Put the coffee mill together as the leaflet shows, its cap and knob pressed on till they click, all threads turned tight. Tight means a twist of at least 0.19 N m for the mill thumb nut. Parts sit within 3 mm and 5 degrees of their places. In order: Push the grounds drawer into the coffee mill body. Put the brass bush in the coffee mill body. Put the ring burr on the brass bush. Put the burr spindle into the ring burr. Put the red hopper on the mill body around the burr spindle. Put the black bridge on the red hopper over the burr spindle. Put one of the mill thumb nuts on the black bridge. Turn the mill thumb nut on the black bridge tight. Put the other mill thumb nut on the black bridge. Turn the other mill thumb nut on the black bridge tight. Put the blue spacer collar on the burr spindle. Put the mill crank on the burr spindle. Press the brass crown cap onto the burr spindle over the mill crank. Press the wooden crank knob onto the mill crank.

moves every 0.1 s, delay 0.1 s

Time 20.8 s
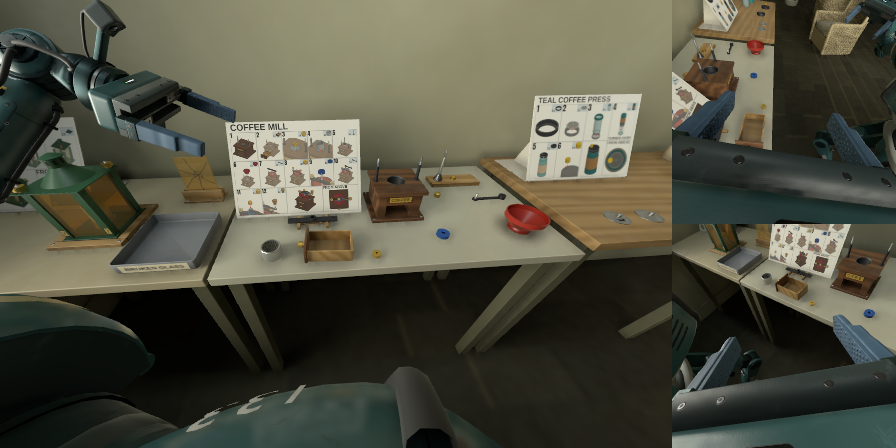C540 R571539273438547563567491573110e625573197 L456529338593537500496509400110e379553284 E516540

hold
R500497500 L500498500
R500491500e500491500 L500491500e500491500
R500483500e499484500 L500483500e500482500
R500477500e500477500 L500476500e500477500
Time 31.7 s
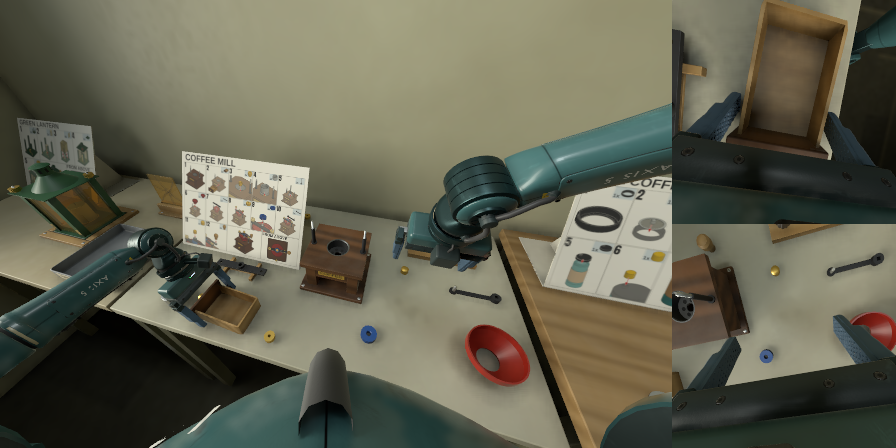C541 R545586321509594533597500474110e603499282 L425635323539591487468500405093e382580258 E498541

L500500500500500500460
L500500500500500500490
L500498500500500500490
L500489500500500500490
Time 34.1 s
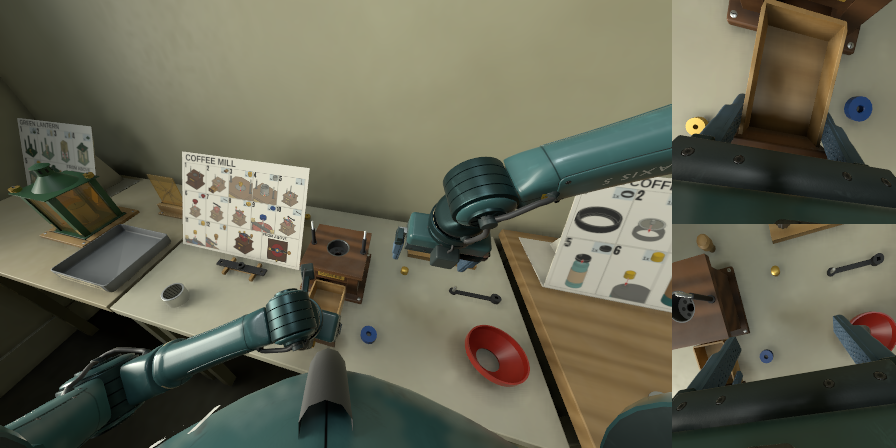C541 R545587321509594533597500474110e603499282 L490628309510592538596500474081e416602270 E498541

hold
L499504503500500499500e496497501
L499509506500500498500e492495502
L500509507e494495504
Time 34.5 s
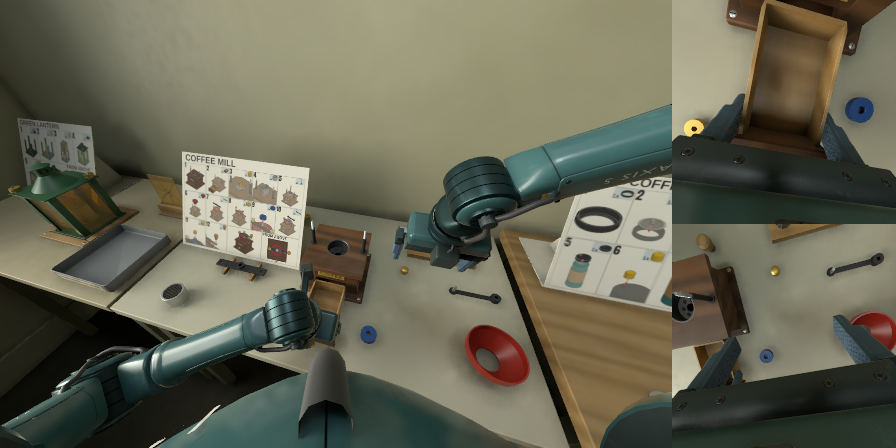C541 R545587321509594533597500474110e603499282 L490630310512592538596499474081e414601271 E498541

L501507507e497495506
L502504508e499494508
L503501510e501493510
L503500512499500500500e502492511
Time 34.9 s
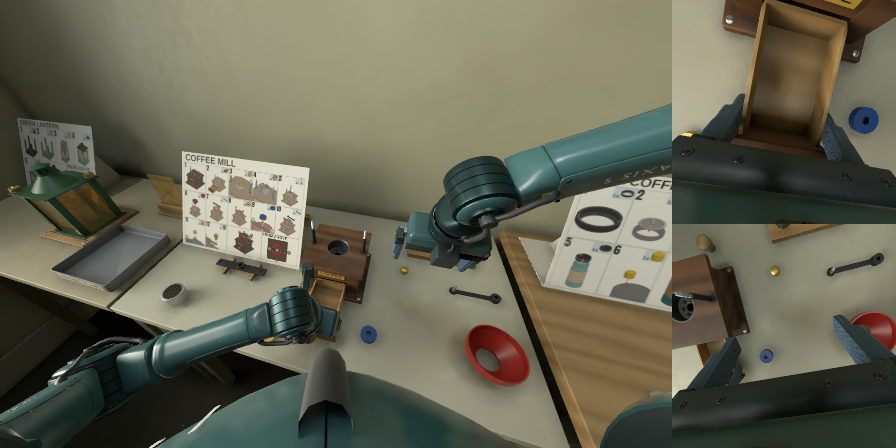C541 R545586321509594533597500474110e603499282 L490632313512592538596499474081e413599273 E498541

L503500512e502492511
L503501511e502495508
L503501512
L503501513
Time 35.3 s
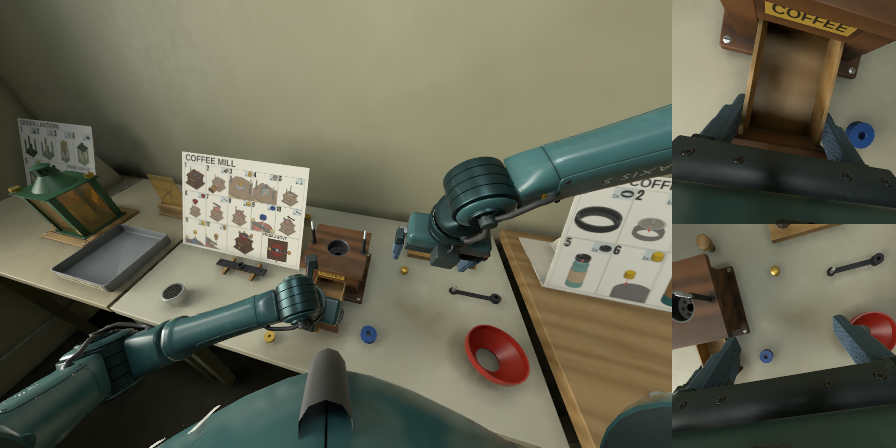C541 R545587321509594533597500474110e603499282 L492632319512592538596499474081e414596277 E498541

L504500515
L505501518
L506501522500500500500
L506501521
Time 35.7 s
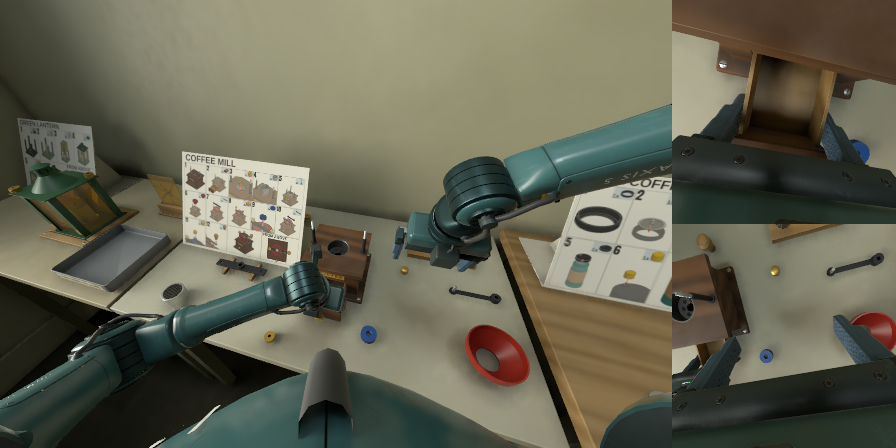C541 R545587321509594533597500474110e603499282 L494632327512592538597499474081e418595281 E498541

L505501518500500499500
L502501510
hold
R500500500 L500501501
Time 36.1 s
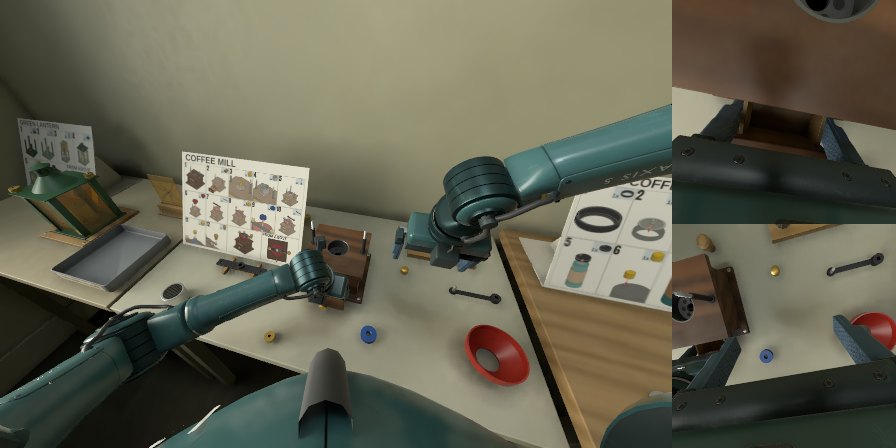C541 R545587321509594533597500474110e603499282 L495632332512592538597498474081e420594283 E498541

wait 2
R502499501
R507497503501501499500
R513495506501501498500
R519492508502501497500
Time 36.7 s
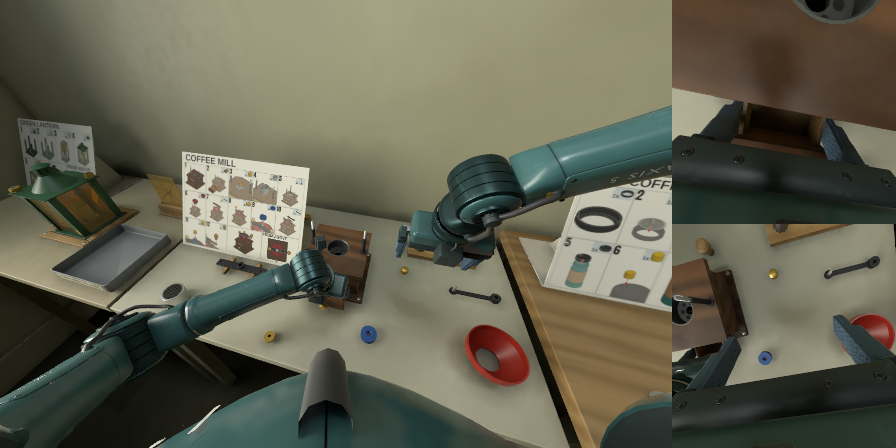C541 R547586321510594534596499473110e604499281 L495632332512592538597498474081e420594283 E498541

R525489509503502497500
R531487509503503496500e515498479
R537485509503503495500e516498476
R541484508502503495500e519501473
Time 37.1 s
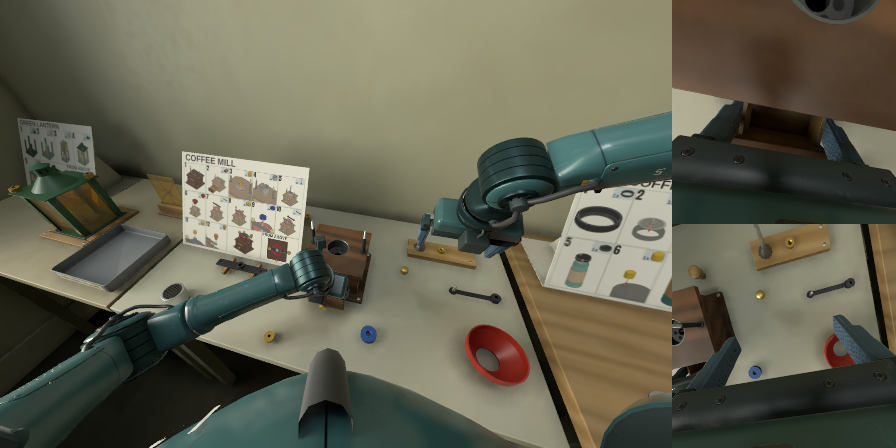C541 R562579326517591538595494470110e612499271 L495632332512592538596498474081e420594283 E498541

R543484505502503496500e520504470
R545485502501503496500e521508468
R545488499500503496500e521513468
R543491495499502498500e521518467
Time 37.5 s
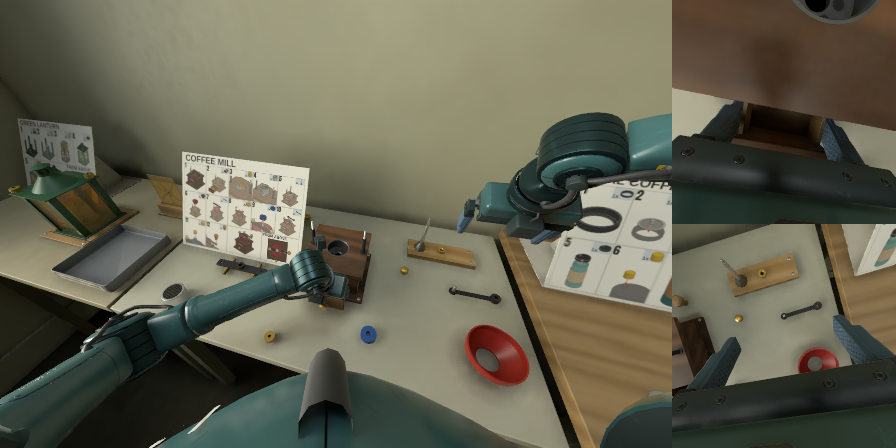C541 R582573327524589538593490466110e622503257 L495632332512591538596498474081e420594283 E498541

R540495493498500499500e520522469
R535500491497498500500e518526472
R528505490496497501500e516531477
R520509491495494503500e515536481
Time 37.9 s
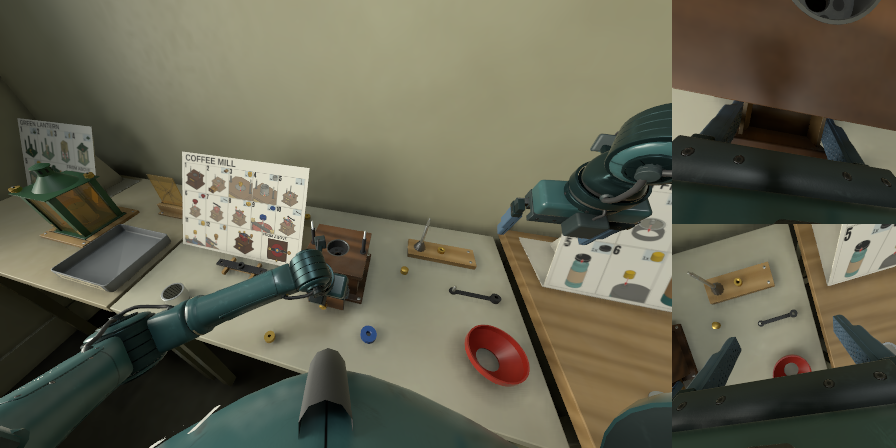C541 R596572323523591535594489468110e629511247 L495632332512592538596498474081e420594283 E498541

R512513493495491504500
R504515495495489504500e509539493
R497516498495486505500e506539499
R490517500495484505500e504539506
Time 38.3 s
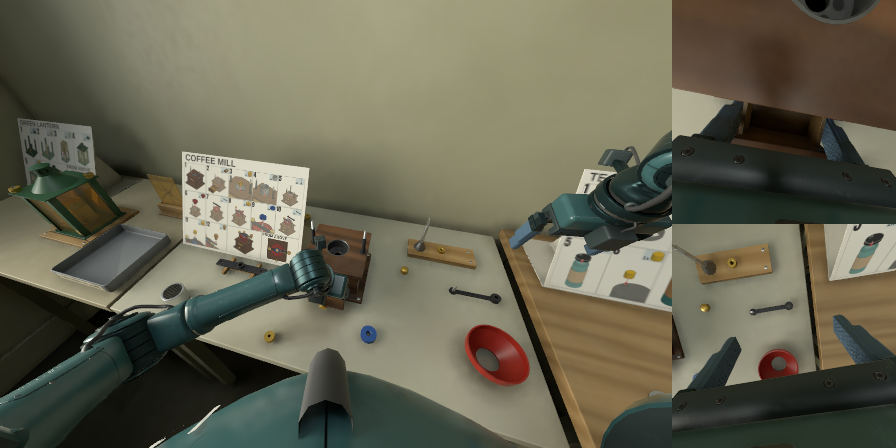C541 R600578321511594531598494483110e634529241 L495632332512591539596498474081e420594283 E498541

R483515503496482504500e501538511
R478513505497481503500e499535515
R475511507498480503500e495529520
R473508508498480502500e494527522
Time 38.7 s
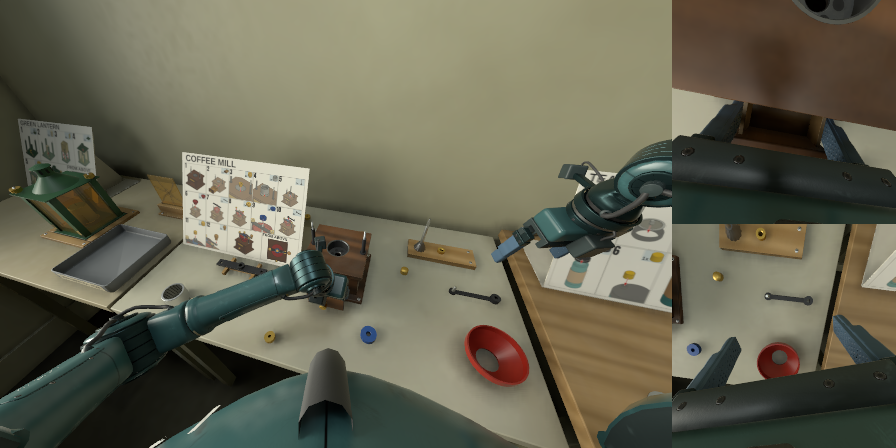C541 R591585323496596527599500516110e634548247 L495632332512591539596498474081e420594283 E498541

R472506508499480501500e492521524
R473503507500481501500e491516523
R475501506500482500500e492511521
R478500506500484500500e492507520
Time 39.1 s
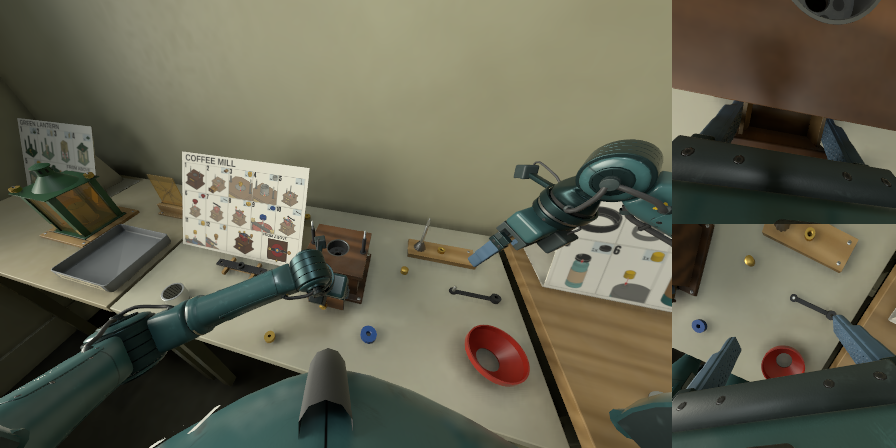C541 R580587325488597523591502541110e632555255 L495632332512591539596498474081e420594283 E498541

R481499506500486499500e493508517
R485499504501489499500e494505513
R488499503501492500500e495503510
R492499502500494500500e497502507
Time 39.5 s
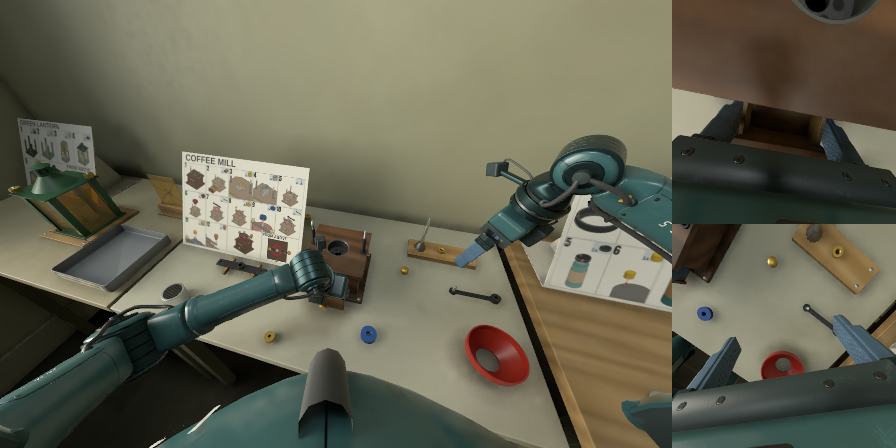C541 R573586327485597521581500558110e628558263 L495632332512591539596498474081e420594283 E498541

hold
R499500500
hold
hold
R502505508499500499460 L500501500500500500527
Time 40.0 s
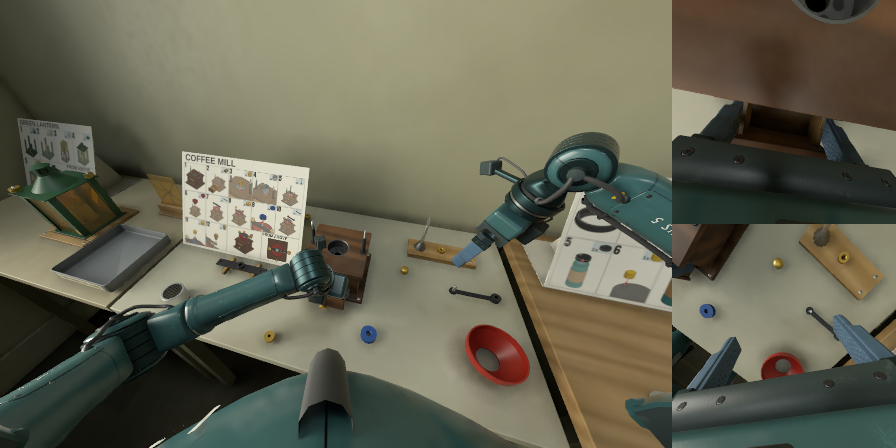C541 R571586328484597520579500561110e627559265 L495632332512591539596498474081e420594283 E498541

R504512517498500498460
R507519526497500497460
R509524532496500496460
R510526536495500496460
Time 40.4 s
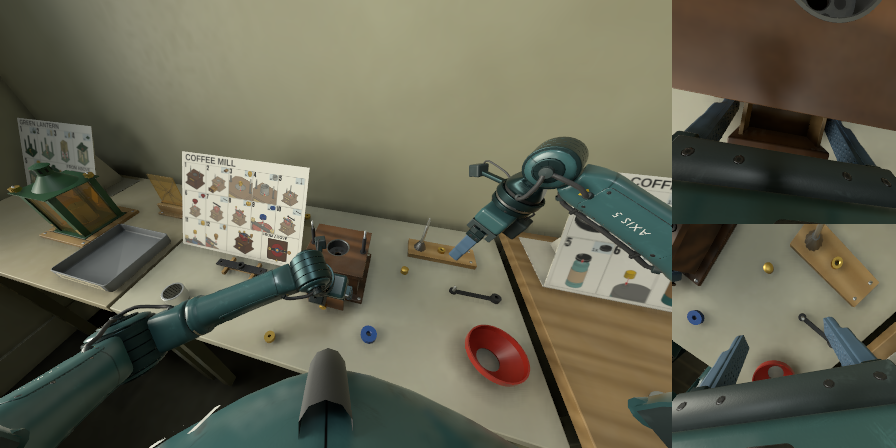C541 R573592336487598516579500561085e624562269 L495632332512592539596499474104e420594283 E498541

R510527538495500495460 L500500499
R510527539495500495466 L498500493
R511528539496500495500 L495499485501500500500
R511528539496500495500 L494498479
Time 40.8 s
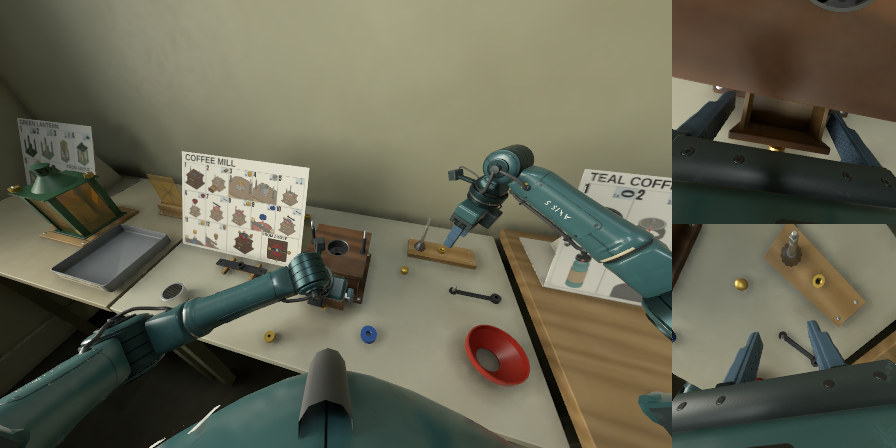C541 R578605353493599508579501561049e615566281 L495632330512591539596498474108e420594282 E498541

R510527537496500496500 L493499477501499501500
R509529532496500496500 L494500480501499501500
R507530526497500496500 L496500485501500500462
R504526515 L498500492
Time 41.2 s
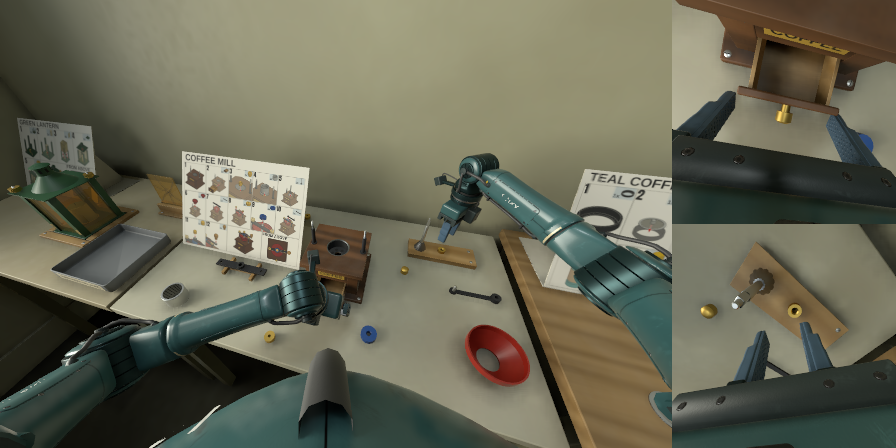C541 R582618367499600500579501561038e602567293 L492632321511591541597500475108e416596279 E498541

R502520505
R501511501
L500500500
hold
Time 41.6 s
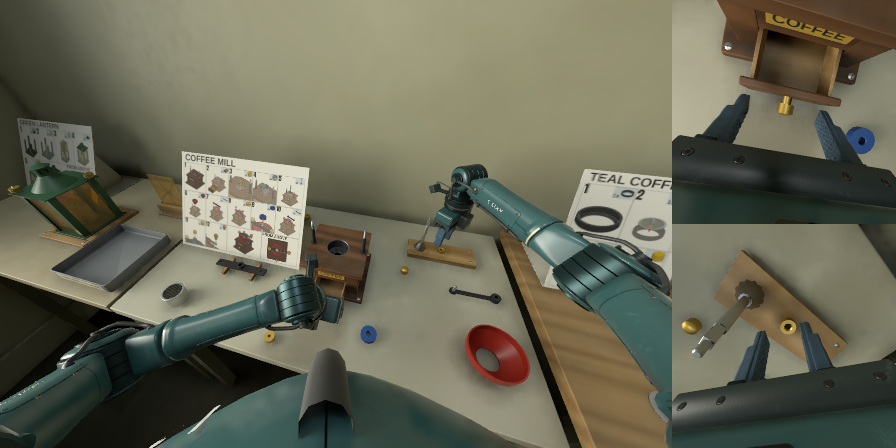C541 R583625370500600500579500561038e597568296 L492632320511591541597500474074e415596278 E498541

hold
hold
L500500501
L502500507
L504500514
